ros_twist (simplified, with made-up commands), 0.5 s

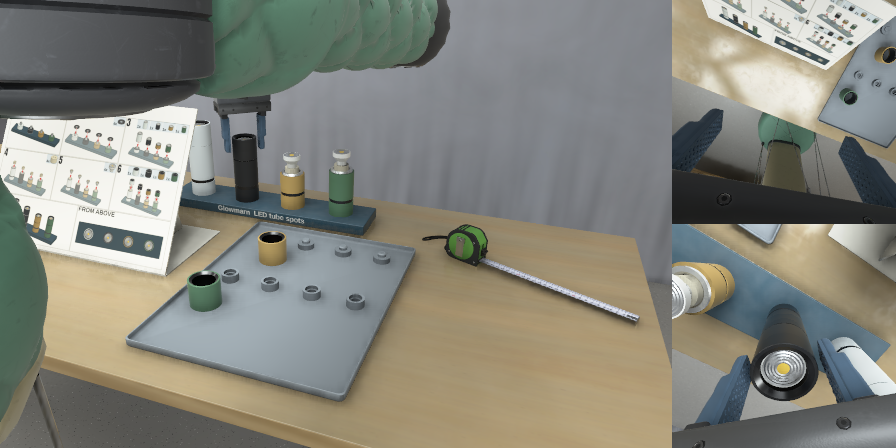R 965 -21 148, 0 0 -100, -55 84 0, 62. L 618 175 481, 0 0 -100, 0 -100 0, 110. Camera -150 -400 511, 89 14 -43, 16 -99 1

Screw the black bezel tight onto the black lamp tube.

right_twist: {linear: {x: -0.001, y: -0.001, z: 0.000}, angular: {x: 0.00, y: 0.00, z: 0.01}}
right_gripper: {position: 0.045}
left_twist: {linear: {x: 0.000, y: 0.000, z: 0.000}, angular: {x: 0.00, y: 0.00, z: 0.00}}
left_gripper: {position: 0.110}
